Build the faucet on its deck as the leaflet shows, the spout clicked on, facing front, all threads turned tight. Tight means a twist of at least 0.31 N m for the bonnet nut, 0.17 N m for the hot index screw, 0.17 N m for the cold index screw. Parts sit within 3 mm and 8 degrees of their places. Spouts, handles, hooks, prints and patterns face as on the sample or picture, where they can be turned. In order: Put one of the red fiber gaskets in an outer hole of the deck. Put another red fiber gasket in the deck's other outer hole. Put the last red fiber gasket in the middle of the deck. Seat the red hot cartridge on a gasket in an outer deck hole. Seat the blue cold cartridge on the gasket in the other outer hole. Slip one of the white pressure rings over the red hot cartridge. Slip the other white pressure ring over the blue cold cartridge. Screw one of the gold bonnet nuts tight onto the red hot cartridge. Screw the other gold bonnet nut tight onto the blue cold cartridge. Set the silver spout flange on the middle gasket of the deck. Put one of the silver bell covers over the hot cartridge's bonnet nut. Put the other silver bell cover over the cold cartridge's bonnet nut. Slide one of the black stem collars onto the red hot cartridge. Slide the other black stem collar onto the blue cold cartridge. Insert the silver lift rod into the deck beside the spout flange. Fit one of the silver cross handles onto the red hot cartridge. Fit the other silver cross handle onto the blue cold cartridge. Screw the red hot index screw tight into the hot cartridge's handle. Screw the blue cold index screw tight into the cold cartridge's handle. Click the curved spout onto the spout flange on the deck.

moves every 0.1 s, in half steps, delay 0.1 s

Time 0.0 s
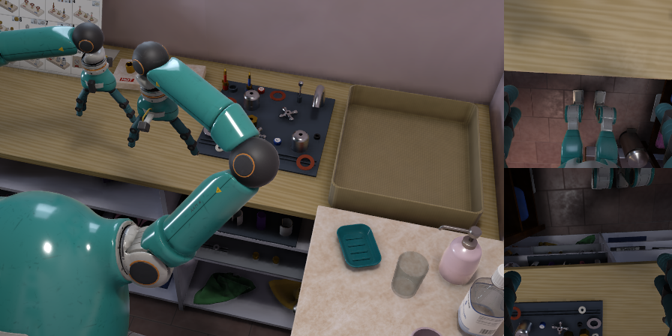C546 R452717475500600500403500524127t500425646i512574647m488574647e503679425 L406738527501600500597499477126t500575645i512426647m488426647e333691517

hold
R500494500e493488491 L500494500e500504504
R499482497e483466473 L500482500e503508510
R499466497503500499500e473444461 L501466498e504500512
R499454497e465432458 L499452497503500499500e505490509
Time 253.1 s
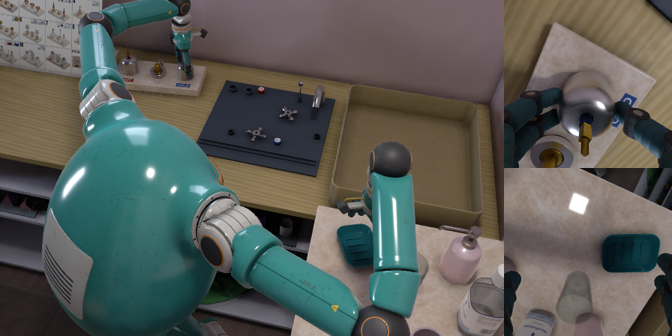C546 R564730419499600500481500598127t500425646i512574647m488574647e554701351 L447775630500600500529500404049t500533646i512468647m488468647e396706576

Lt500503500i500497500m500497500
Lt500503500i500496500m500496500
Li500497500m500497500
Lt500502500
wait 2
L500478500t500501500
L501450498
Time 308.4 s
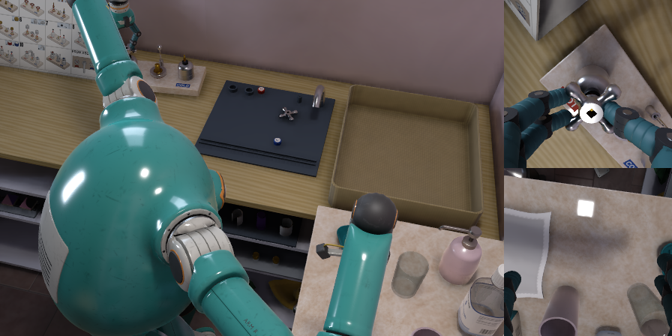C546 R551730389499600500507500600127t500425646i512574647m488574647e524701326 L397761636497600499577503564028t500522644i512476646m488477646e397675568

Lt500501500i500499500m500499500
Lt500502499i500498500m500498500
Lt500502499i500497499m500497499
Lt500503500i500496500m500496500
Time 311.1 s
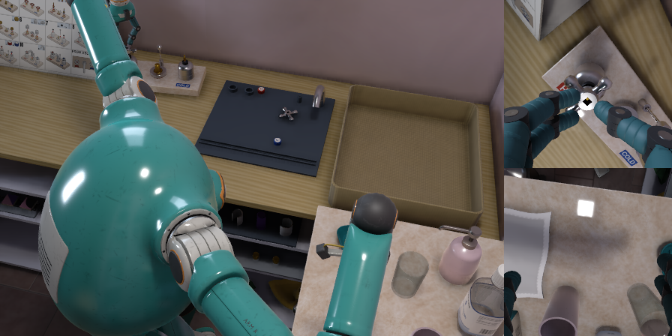C546 R551730389499600500507500600127t500425646i512574647m488574647e524701326 L398755637497600499577503563012t500514645i512485646m488485646e396674567

Lt500498499i500502499m500502499
Lt500495499i500505499m500505499
Lt500509505i500495503m500495503
Lt500507503m500496502
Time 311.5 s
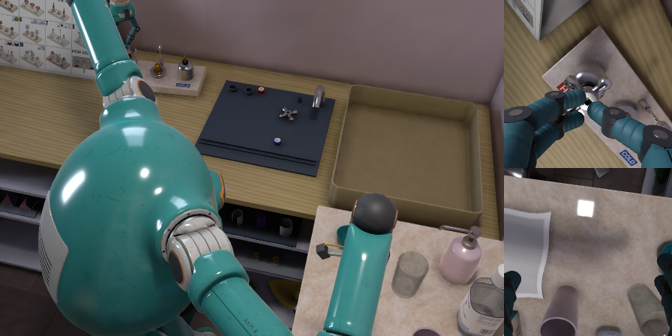C546 R551730389499600500507500600127t500425646i512574647m488574647e524701326 L398755637497600499577503563002t500508643i512490645m488490645e396674567

hold
L500504500
L500510500
L500512500i500499500
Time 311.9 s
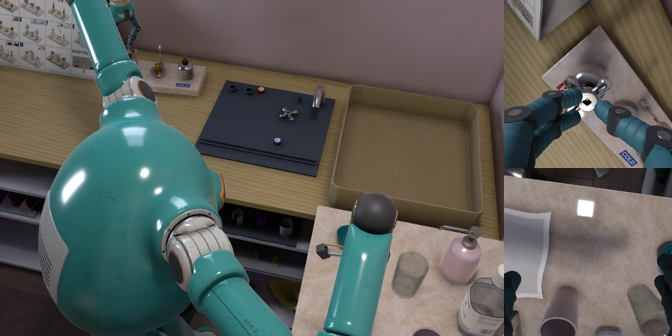C546 R551730389499600500507500600127t500425646i512574647m488574647e524701326 L398756637497600499577503563012t500515645i512486647m488486646e397674568

L500512500
L500510500
L500512500
L502516501
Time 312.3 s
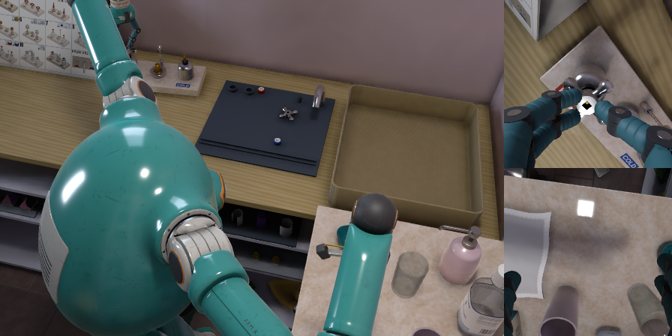C546 R551730389499600501507500600127t500425646i512574647m488574647e524701326 L398758637497600499577503563012t500515645i512486646m488486646e397675568

L502518501t500501501
L502522501
L503522499t500502501m500501501
L503520499
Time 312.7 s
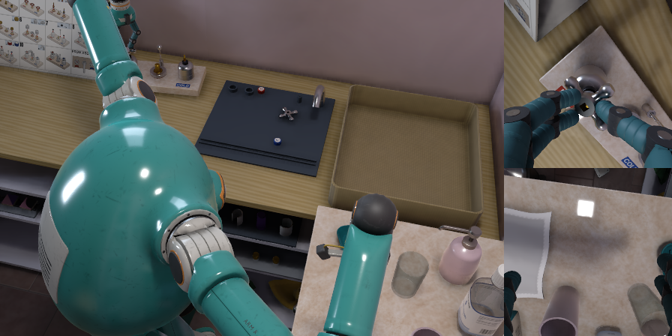C546 R551730389499600501507500600127t500425646i512574647m488574647e524701326 L398759637496600499577503563014t500516646i512486646m488485646e397675568

L504524500
L504528502498500499500t500499500i500499501
L504532502m500501501
L504530500t500498499i500498501
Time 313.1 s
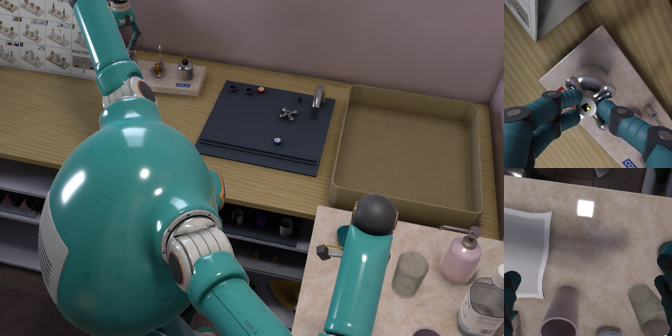C546 R551731388499600501507499600127t500425646i512574647m488574647e524701326 L398761637496600498577504563015t500518646i512487646m488486646e397676569

L504532500t500497499
L506536500i500497502
L506540500t500496499m500500502
L506544500t500495498i500499501m500500501
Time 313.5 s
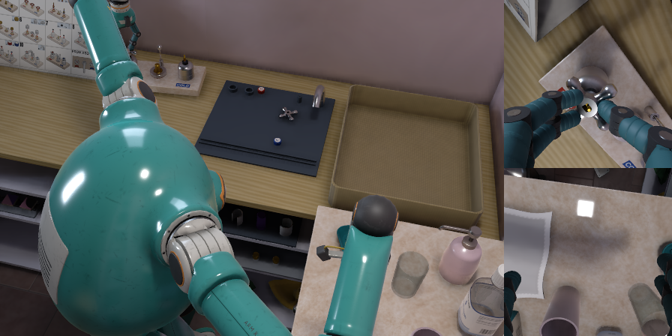C546 R552731388499600501507499600127t500425646i512574647m488574647e524701326 L398761637496600499577504564014t500518646i512488645m488486645e398676569

L500504504500500500500t500491497i500502500m500503500
Lt500487495i500505499m500505499
hold
L497506501t500491496m500507498
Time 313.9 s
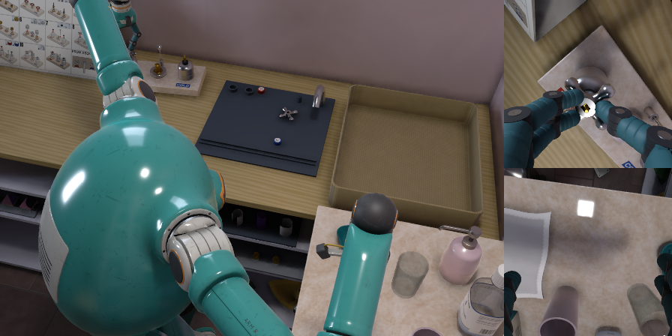C546 R551730389499600500507500600127t500425646i512574647m488574647e524701326 L398761637496600498577504564012t500515645i512488645m488485646e398676569

hold
R499500502 Li500505498
Lt500492497
L497488501
L499464502i500504499m500506499
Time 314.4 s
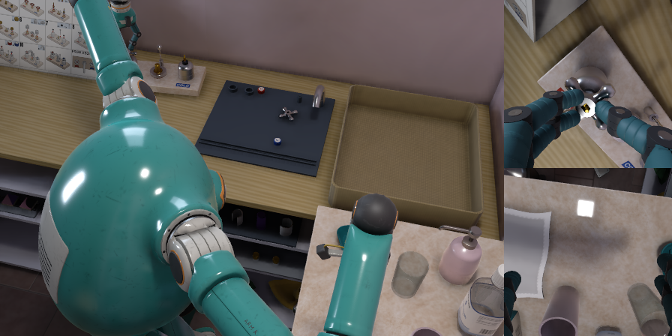C546 R551730389499600500507500600127t500425646i512574647m488574647e524701326 L398761637496600498577504564009t500513644i512489645m488486646e398676569

L523448492500498500500t500498500i500501500m500502500
L557446476500496500500t500508503i500493502m500493502
L588462465500494500500t500518503i500484502m500484502
L605482459500492500500t500523501i500477501m500478501
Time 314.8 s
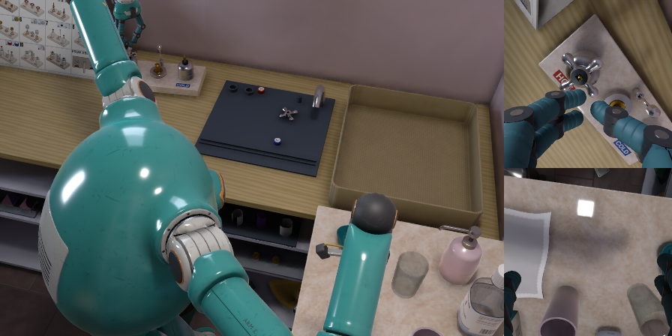C546 R551730389499600500507500600127t500425646i512574647m488574647e524701326 L409750633496600499575504566014t500516645i512486646m488484646e396669565

L613496457500490500500t500518500m500483500
L615500456501490498500i500488500
L616500455501490498500m500496500
L616502455501490498500
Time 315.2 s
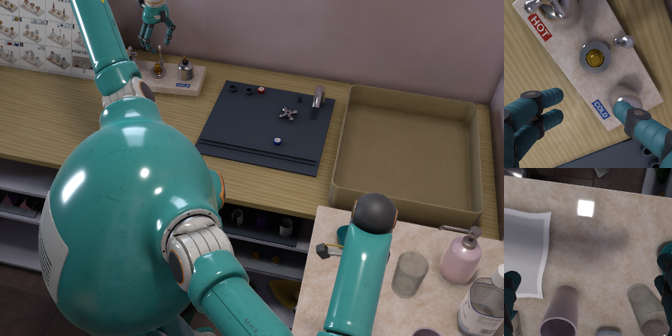C546 R551730389499600500507500600127t500425646i512574647m488574647e524701326 L434750624496600499571503571049t500534645i512468646m488468646e399667565

L613502456500490500500
L615502456498488499500
L615502456499488497500
L615500456501488498500
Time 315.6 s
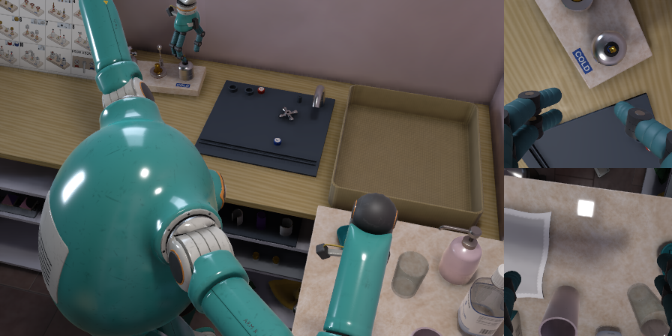C546 R551730389499600500507500600127t500425646i512574647m488574647e524701326 L459750614497600499565503576050t500534645i512467646m488467647e404673571

L614500454501488498500
L616500455501488498500
L615500456500488500500e572594545
L615502456500488500500e587584536
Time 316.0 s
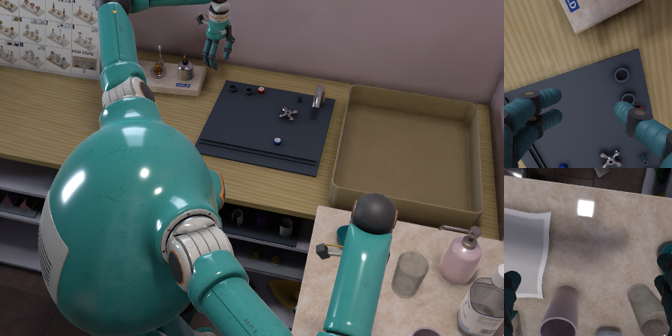C546 R551730389499600500507500600127t500425646i512574647m488574647e524701326 L484751604497600499558502582050t500534645i512467646m488467647e415693581

L618504455501488498500
L616510455501488498500
L613518456501490498500
L609530456500490500500
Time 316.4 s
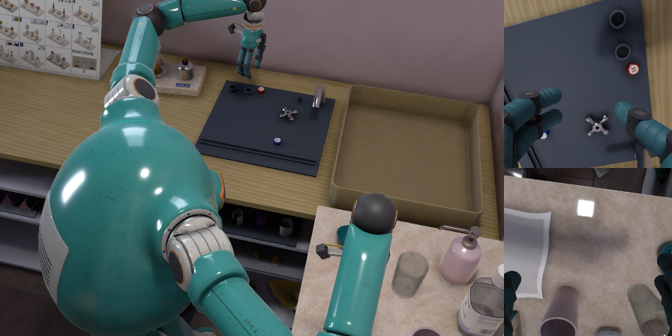C546 R551730389499600500507500600127t500425646i512574647m488574647e524701326 L506752596498600499551501586050t500534645i512467646m488467647e432704584

L601550459502490501500
L593568463503490499500
L570582472501492498500
L544590481501492498500
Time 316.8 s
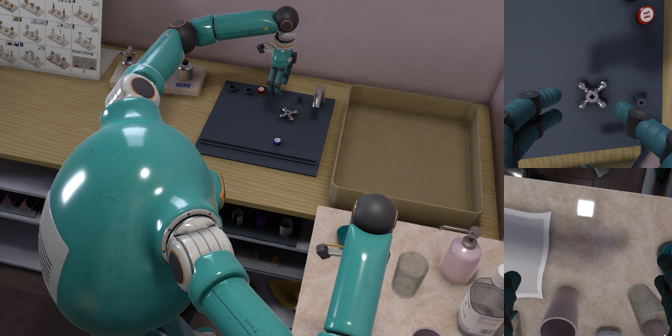C546 R552730389499600500507500600127t500425646i512574647m488574647e524701326 L529766587498600500544501590050t500534645i512467646m488467647e457717579

L521582491501492498500
L508564497501492498500
L503536499
hold
